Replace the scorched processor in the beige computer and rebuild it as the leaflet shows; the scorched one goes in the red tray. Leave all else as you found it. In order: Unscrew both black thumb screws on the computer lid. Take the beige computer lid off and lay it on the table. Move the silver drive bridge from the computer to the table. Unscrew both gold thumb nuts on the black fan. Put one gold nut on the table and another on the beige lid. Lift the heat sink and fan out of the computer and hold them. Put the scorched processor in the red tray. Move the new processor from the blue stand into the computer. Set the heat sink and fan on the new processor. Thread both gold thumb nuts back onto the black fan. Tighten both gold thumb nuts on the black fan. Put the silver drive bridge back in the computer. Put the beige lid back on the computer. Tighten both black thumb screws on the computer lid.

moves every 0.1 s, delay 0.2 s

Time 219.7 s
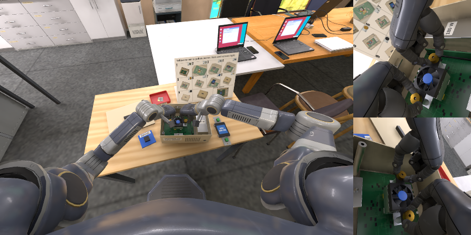C557 R514647335500600500416500555006t516532624i517561625m506545563r490543556l478542551e607583289 L491647335500600500442500419006t517468624i517439625m506455562r490457556l478458551e419620266 E498557

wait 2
R500498498500515499500 L501499498500514500500
R500498498500527499500 L501499498500526499500
R500498499501520500500 L501498498500519499500
L501498498500507500500
hold
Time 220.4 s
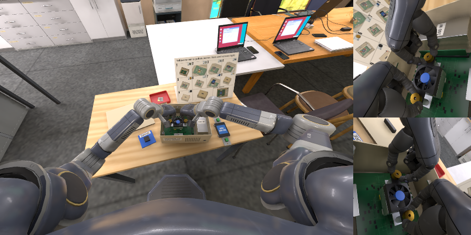C557 R515647335500600500431501573006t516533624i517562626m506545563r490543556l478542551e605589286 L491647335500600500425500434006t518468624i517439625m506455562r490457556l478458551e415616269 E498557

hold
R500498498500515500500 L501499498500514500500
R500498499500527501500 L501499498500526500500
R500498499500520501500 L501498498500519499500
hold
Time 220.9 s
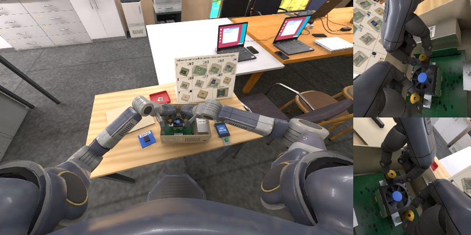C557 R514647335500600500445500583006t516533624i517562626m506545563r490543556l478542551e602596284 L491647335500600500414500448006t518468624i517439625m506455562r490457556l478458551e413613273 E498557

Rt506522492
L501498497499500500500
hold
hold
R500498499500515499500e489509504 L501499497500514500500
